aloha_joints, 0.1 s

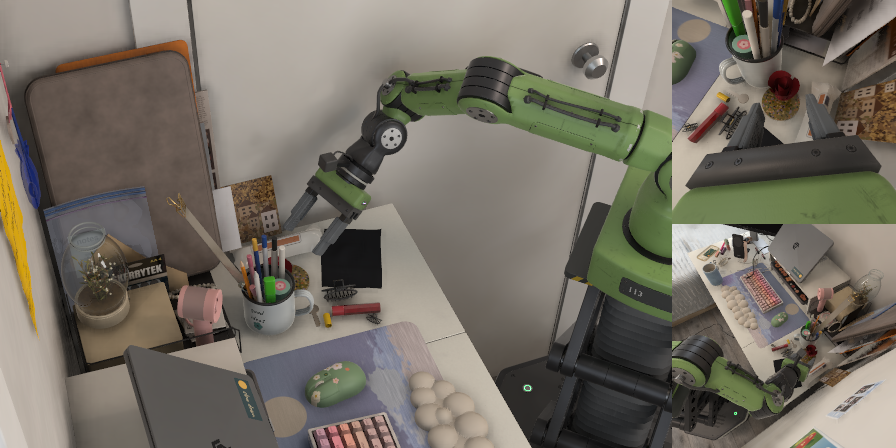R joints 79 74 -29 65 -64 -5 137, 218 -567 83, 68 -34 -65, -29 -94 19, 59. Torso joints 190. Camera 1409 45 1467, -64 -30 -71, -42 91 0
[1.377, 1.292, -0.511, 1.128, -1.114, -0.092, 2.383, 0.63, 0.190]

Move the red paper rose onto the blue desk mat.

[1.374, 1.350, -0.473, 1.025, -1.061, -0.075, 2.434, 0.63, 0.190]
